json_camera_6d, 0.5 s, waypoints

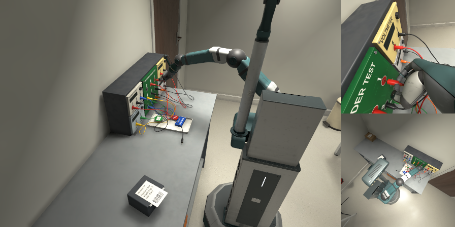R -79 -223 1467, -78 59 21, 27 2 96, 2, tips 17 34 106, 18 56 109, 6 45 63. Base. Camera 857, 0 -81 -58
{"arm": {"position": [-0.079, -0.223, 1.467], "rotation": [-0.562, -0.809, 0.172, 0.269, 0.018, 0.963], "gripper": 0.002, "thumb": [0.017, 0.034, 0.106], "index": [0.018, 0.056, 0.109], "middle": [0.006, 0.045, 0.063]}, "base": [0.000, 0.000, 0.000]}

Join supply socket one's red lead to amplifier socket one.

{"arm": {"position": [-0.086, -0.223, 1.468], "rotation": [-0.561, -0.810, 0.171, 0.268, 0.018, 0.963], "gripper": 0.000, "thumb": [0.019, 0.045, 0.101], "index": [0.021, 0.045, 0.102], "middle": [0.006, 0.045, 0.063]}, "base": [0.000, 0.000, 0.000]}
